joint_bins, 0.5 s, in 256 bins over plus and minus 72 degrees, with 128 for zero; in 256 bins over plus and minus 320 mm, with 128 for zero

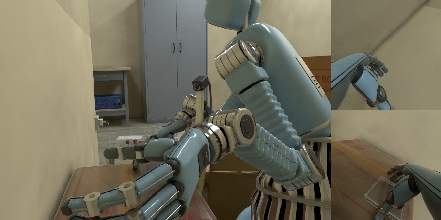R joints 65 14 -61 120 17 -73 43, 410 247 477, -23 14 -96, 57 82 -2, 108, tips 16 45 129, 27 182 113, 6 179 123, -13 173 117, -35 168 90. L joints -1 4 92 125 23 -43 106, 160 718 667, 85 52 -9, 53 -84 11, 108, tips 16 -23 126, 25 -155 127, 7 -155 127, -11 -156 122, -28 -156 103. Torso joints 11. Camera -71 910 795, 56 -81 -17, -82 -57 -3

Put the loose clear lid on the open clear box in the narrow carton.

128 128 128 129 129 127 128 255 127 131 128 128 128 128 128 128 128 128 128 128 128 128 128 128 128 128 128 128 128 128 255 128 128 128 128 128 128 128 128 128 128 128 128 128 128 128 128
